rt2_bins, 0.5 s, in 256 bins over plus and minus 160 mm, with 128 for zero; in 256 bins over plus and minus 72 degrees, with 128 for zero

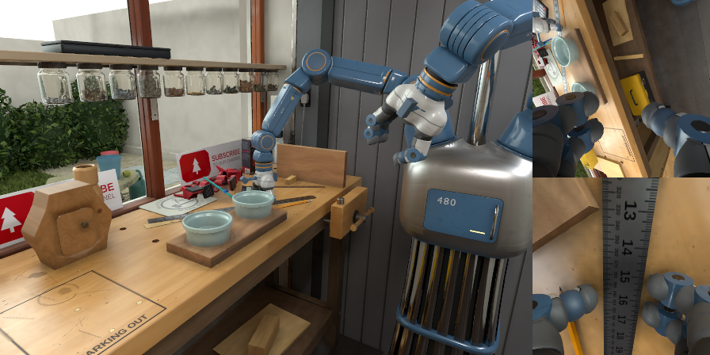R 253 -608 13, 2 3 -100, -53 -85 -3, 39, tips 0 -31 108, 15 30 110, -15 30 109. L 566 -114 320, -18 -52 -84, 27 79 -54, 36, tips 0 30 116, 15 -29 117, -15 -28 117. Camera 1233 47 441, -80 -53 -28, -55 83 0

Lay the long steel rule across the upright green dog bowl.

0 128 128 128 128 128 128 205 128 133 128 128 124 128 128 123 128 128 128 128 128 128 128 173 128 128 128 128 128 128 128 128 128
